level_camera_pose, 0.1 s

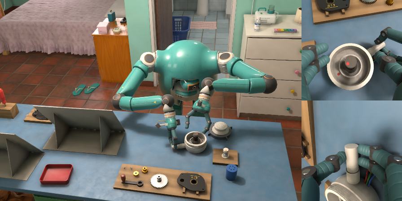R 56 1126 1203, 10 80 -60, -13 61 78, 15, tips 0 -16 144, 12 16 145, -12 17 145. L 165 1028 1218, -33 70 -64, -88 0 47, 74, tips 0 46 145, 12 -45 147, -12 -45 147. Base. Camera 1155, -4 57 82, 100 6 0
R514782551510580440487561578015t500500500i500500500m500500500 L541757554467570436412500547074t500500500i500500500m500500500 B500500500

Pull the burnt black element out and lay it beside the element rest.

R514782551510580440487561579001t500522490i500481492m500479490 L541762555466570438412499548055t500488500i500512500m500512500
